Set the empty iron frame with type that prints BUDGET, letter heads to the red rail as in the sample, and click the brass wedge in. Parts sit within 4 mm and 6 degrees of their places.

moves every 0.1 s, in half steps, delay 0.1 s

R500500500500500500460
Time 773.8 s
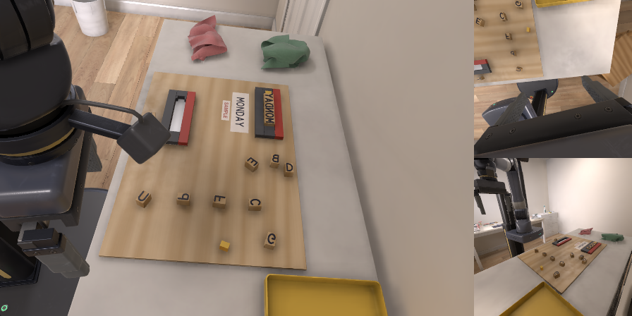C552 R468579291499600500515500401110e408502349

R505502507500500500460
R512504515500502500460
R525510529500504500460
R540518547500504500461
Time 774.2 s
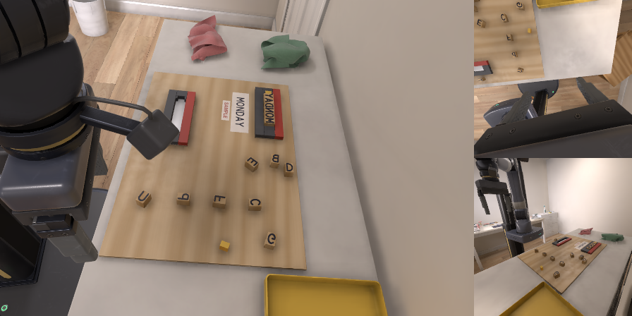C552 R470580293499600500514500401087e408502349

R554526564500506500500
R561532570500506500500
R563536571502506499500
R561538572502506499500
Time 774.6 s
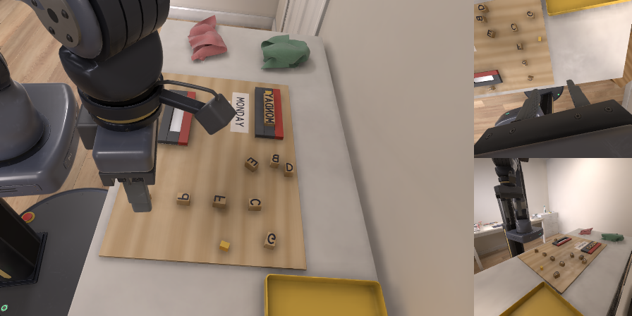C552 R482586307499600499510500400053e412503350

R562542574499508498500
R562546574499508498500
R564550573502506499500
R563552571502506499500
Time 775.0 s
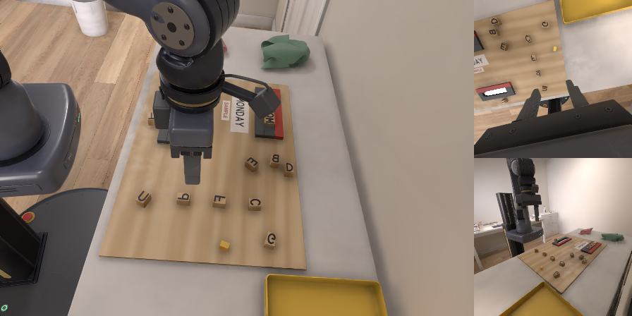C552 R496596323499600499504499400053e421505352

R561554570501508497500
R561558572501506497500
R564564573500506500500
R563566571500506500500
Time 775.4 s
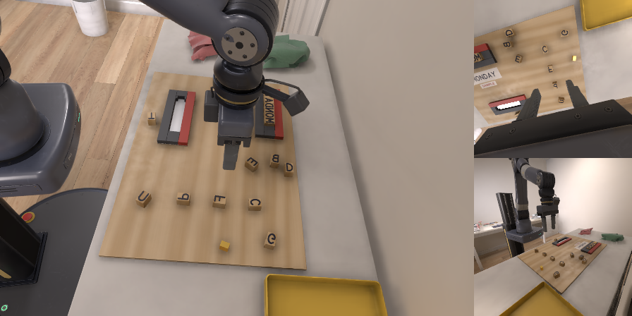C552 R510609339499600500499500400053e434510354

R561568570501508497500
R561572570501508497500
R563576571502506499500
R564580573502506499500
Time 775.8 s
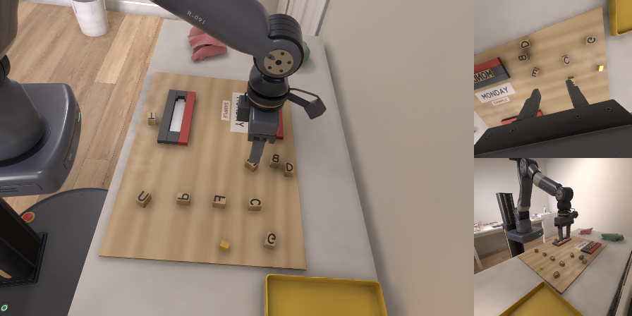C552 R524625355500600500494500400053e450519359

R557576567499506498500
R554572562499506498500
R543562550
R528542532502502499500
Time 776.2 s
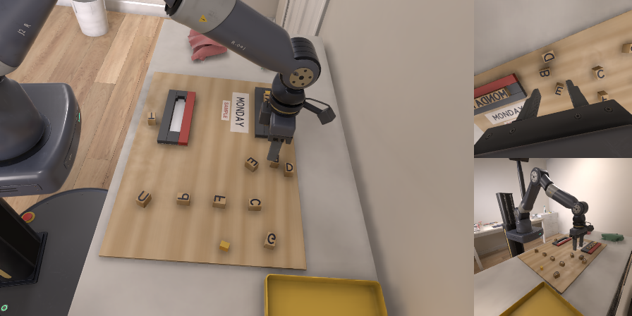C552 R537642370499600499489499401053e465534366

R514518514
hold
hold
hold
hold
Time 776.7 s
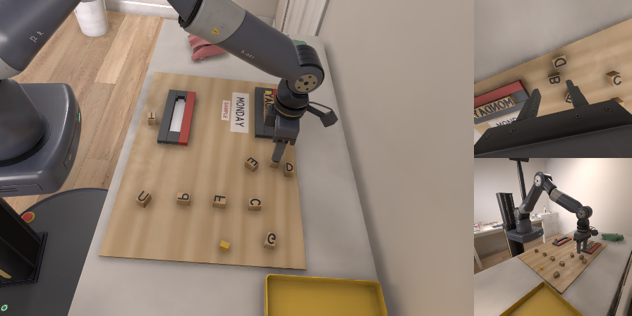C552 R539646373500600500489500401053e469540368

hold
R497498497
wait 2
R499500498500502500488
R501510496
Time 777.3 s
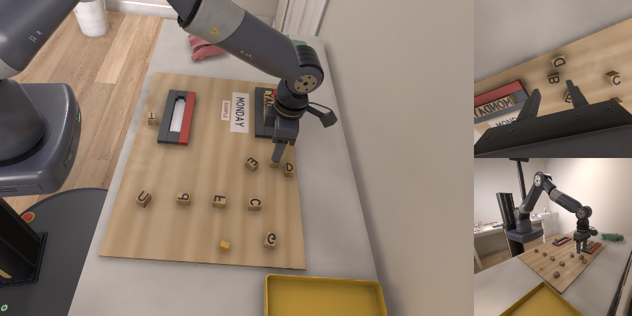C552 R539646373500600500489500401053e469539368

R502520493
R501526496
R501526496
R499522496
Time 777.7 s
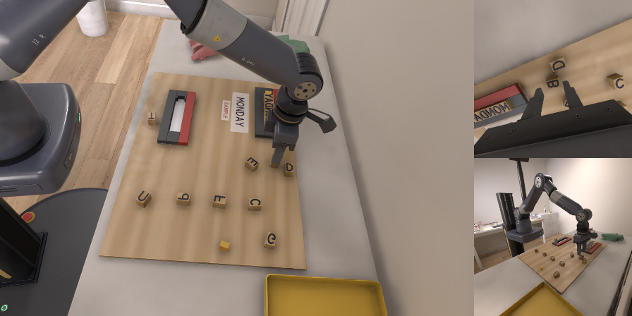C552 R540650372499600500488500401041e471542368

R499518498
R498512501
R498506501
R497502499
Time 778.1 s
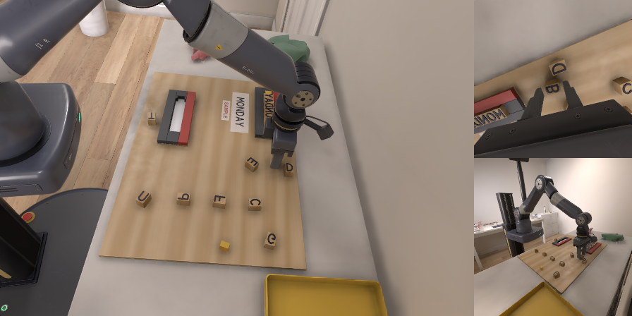C552 R540655372500600500488500401041e472544368

R499500498499502498479
hold
R498498501500500500500
hold
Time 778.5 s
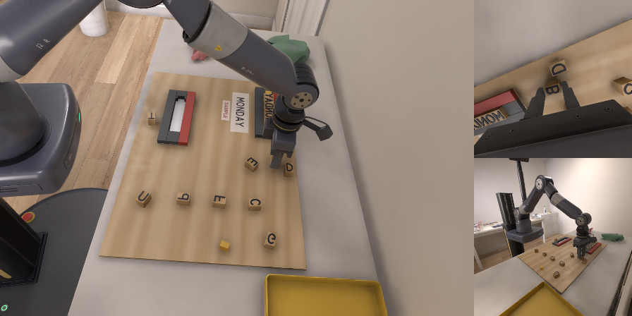C552 R540655371500600500487500401030e472544368

hold
hold
R497498499500500500492
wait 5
R499478498
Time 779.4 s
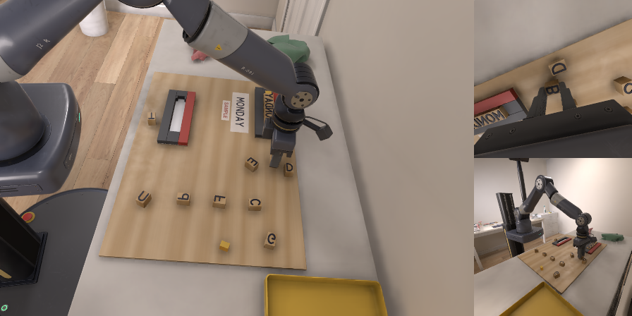C552 R540655372500600500487500401027e472544368

R496458499
R484454503500508500500
R468464511500520500500
R442476523500538500500
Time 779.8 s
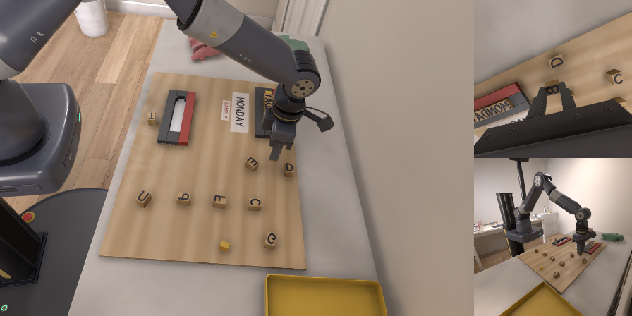C552 R538648372500600500483500402027e469540368

R416486532500554500500
R398492536500566500500
R389496539503572501500
R387498540503574501500
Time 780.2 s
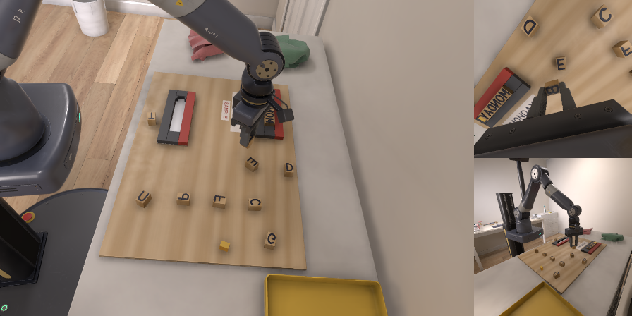C552 R519645380500600500443500418027e460528371

R389500539501572502500
R388502542500574500500
R391504540500572500500
R394506537501570502500
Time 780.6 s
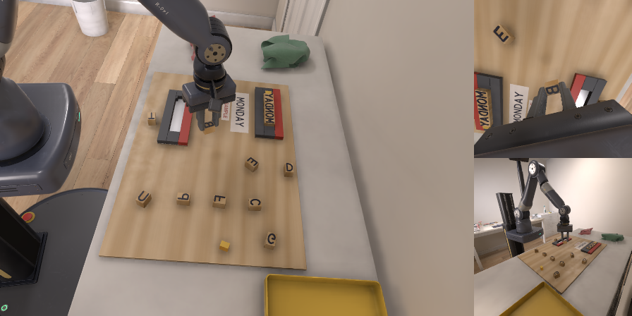C552 R494645389501600500408501460027e447518376

R408508533501562502500
R434506523501546502500
R459504515501528502500
R480502505500514500500
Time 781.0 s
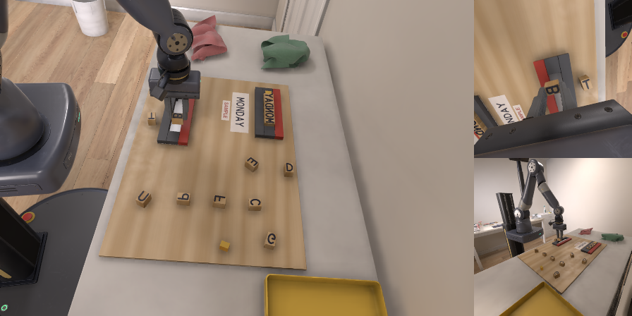C552 R477647395500600500400500500027e439514380

hold
hold
hold
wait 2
R500500500
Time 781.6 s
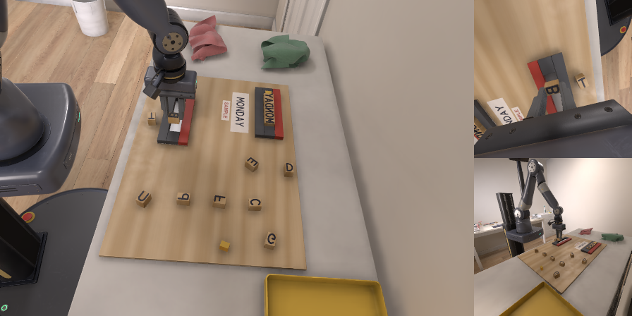C552 R476647396500600499400500504027e438513381

hold
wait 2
R499502496
R501506496502498499500
R500508494
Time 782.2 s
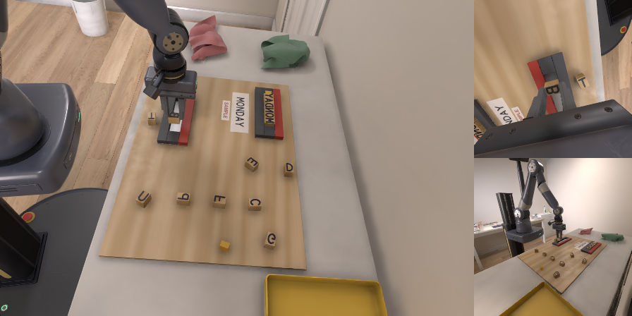C552 R476647396500600499400500503027e438514381

R500508494
R500510494
R502510493
R499508492
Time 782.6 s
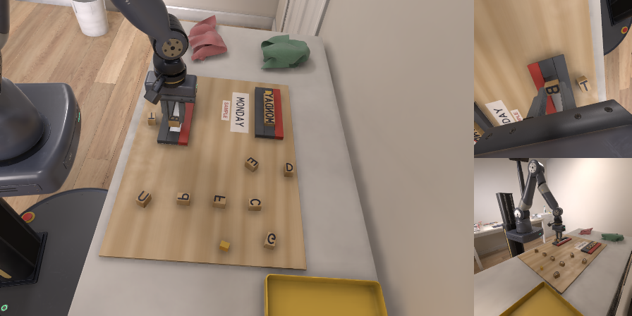C552 R476650395500600500400500503027e440515381

R500508494
R500510494
R501510496
R499510496
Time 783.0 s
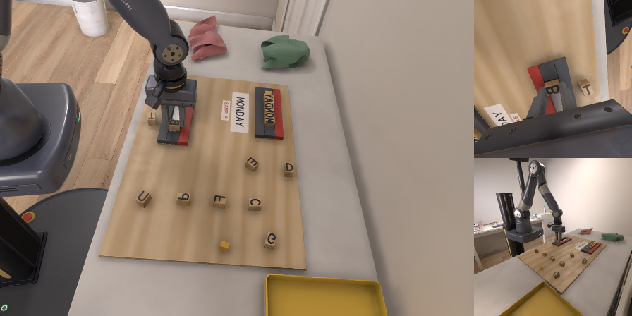C552 R476652394500600500400500503027e442516381

R499508498
R499506498
R499504498500500500511
hold
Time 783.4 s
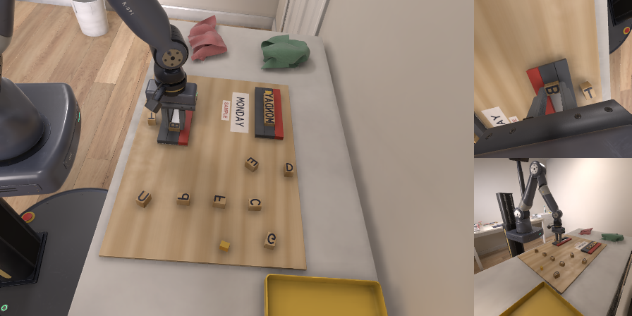C552 R476654393500600500400500503027e444517381

R499500498
hold
hold
hold
R499482498
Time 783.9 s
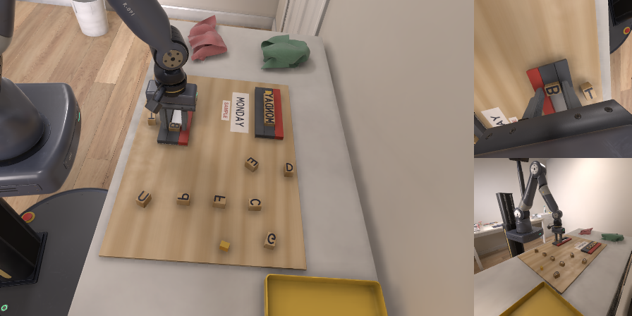C552 R476654393500600500400500503038e444517381

R499466496500498500503
R495466485500490500500
R491476469500480500500
R488486441500464500500
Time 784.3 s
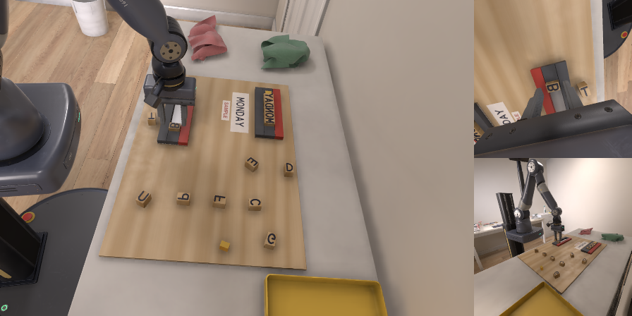C552 R476648391500600500400500497041e440514379

R482492413500448500500
R477496398500440500500
R477498392498434501500
R475504388497430499500
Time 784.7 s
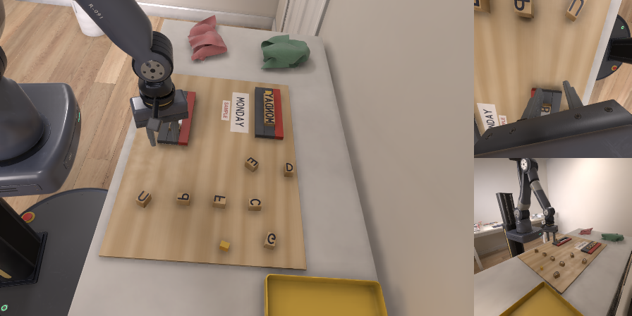C552 R471647372500600501409500459041e437511369

R475508386499430498500
R477510392498434501500
R479510405498442501500
R484508431498458501500
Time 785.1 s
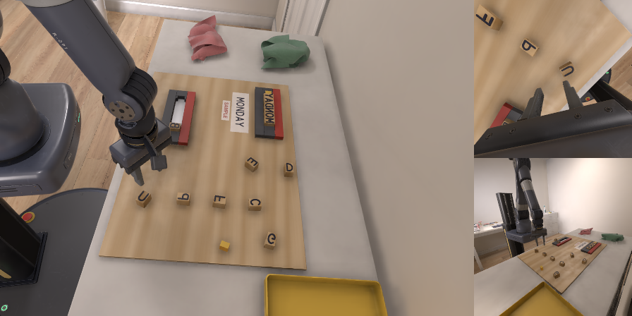C552 R466648348500600501441501419041e436510356

R492506458498474501500
R497502480498486501500
hold
hold
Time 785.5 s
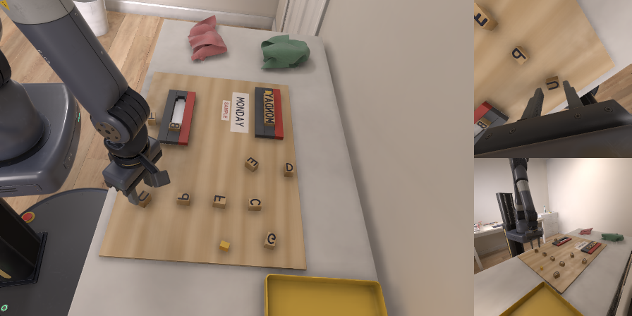C552 R465649340500600500456500410041e436511349

hold
hold
hold
R498502501
hold
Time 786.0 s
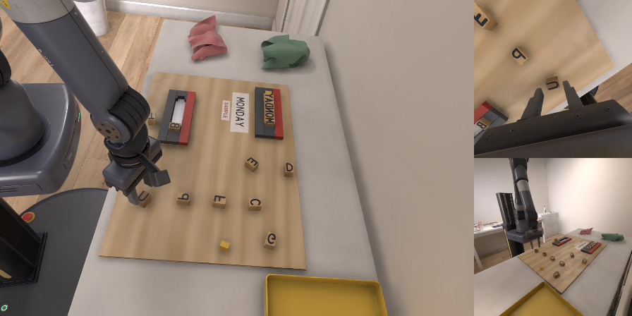C552 R465649340500600500456500410041e436511349

hold
R500498500
hold
R500502500
R498512501
R498522501
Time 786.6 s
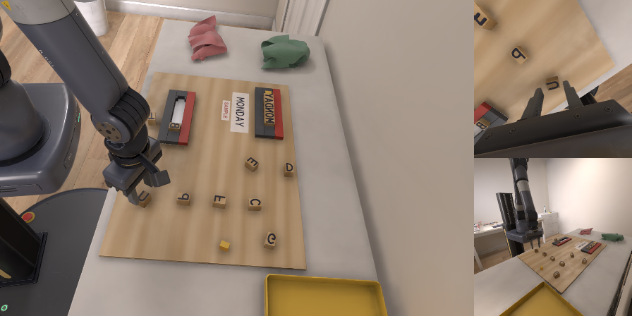C552 R465650340500600500456500410041e436511349

R498524501
R498520501
R500510500
R500502500
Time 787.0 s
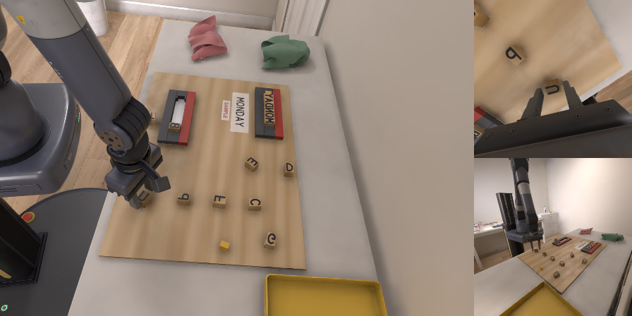C552 R464655341500600500456500410041e441514348

hold
R498498501499500498478
hold
hold
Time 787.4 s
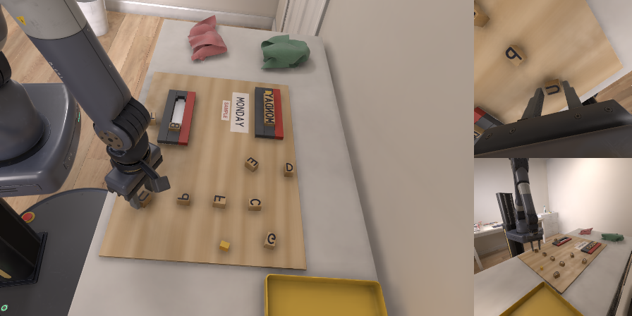C552 R464655341500600500456500410035e441514348

hold
R499500498
hold
hold
R500500500
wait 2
R500478500
